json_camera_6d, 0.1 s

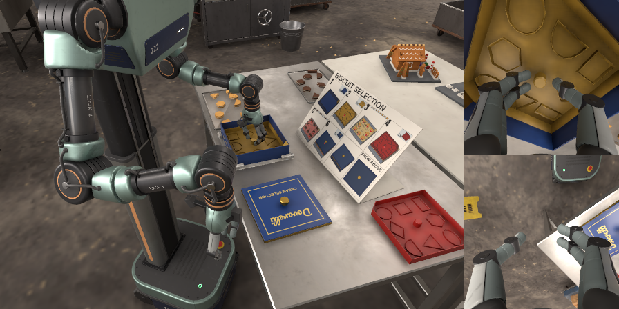R -20 206 741, 4 76 65, 36 -62 70, 50, tips 0 -34 145, 12 33 146, -12 33 146. L 84 -64 1280, 6 75 66, -72 -42 55, 34, tips 0 26 145, 12 -24 146, -12 -25 147. Base. Camera 822, -4 -76 -65
{"right": {"position": [-0.020, 0.206, 0.741], "rotation": [-0.933, -0.209, 0.294, 0.359, -0.617, 0.700], "gripper": 0.050, "thumb": [0.000, -0.034, 0.145], "index": [0.012, 0.033, 0.146], "middle": [-0.012, 0.033, 0.146]}, "left": {"position": [0.084, -0.064, 1.280], "rotation": [-0.687, 0.509, -0.519, -0.724, -0.420, 0.546], "gripper": 0.034, "thumb": [0.000, 0.026, 0.145], "index": [0.012, -0.024, 0.146], "middle": [-0.012, -0.025, 0.147]}, "base": [0.000, 0.000, 0.000]}

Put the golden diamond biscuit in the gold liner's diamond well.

{"right": {"position": [-0.020, 0.205, 0.741], "rotation": [-0.933, -0.209, 0.293, 0.359, -0.617, 0.700], "gripper": 0.049, "thumb": [0.000, -0.034, 0.145], "index": [0.012, 0.033, 0.146], "middle": [-0.012, 0.033, 0.146]}, "left": {"position": [0.082, -0.081, 1.265], "rotation": [-0.687, 0.509, -0.519, -0.725, -0.420, 0.546], "gripper": 0.034, "thumb": [0.000, 0.026, 0.145], "index": [0.012, -0.025, 0.146], "middle": [-0.012, -0.025, 0.147]}, "base": [0.000, 0.000, 0.000]}
